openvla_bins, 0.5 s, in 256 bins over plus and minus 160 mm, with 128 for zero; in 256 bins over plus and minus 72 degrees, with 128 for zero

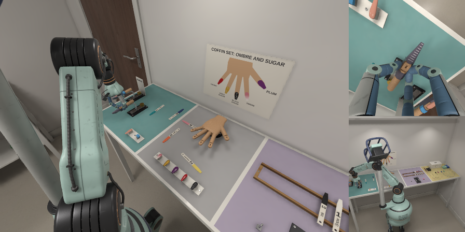R -294 -52 873, 17 77 62, -73 -32 61, 12, tips 0 -20 146, 5 9 141, -6 9 141. Base. Camera 1449, -6 -75 -66

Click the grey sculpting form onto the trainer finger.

127 120 121 128 128 128 17 128 128 128 128 128 128 128 128 128 128 128 128
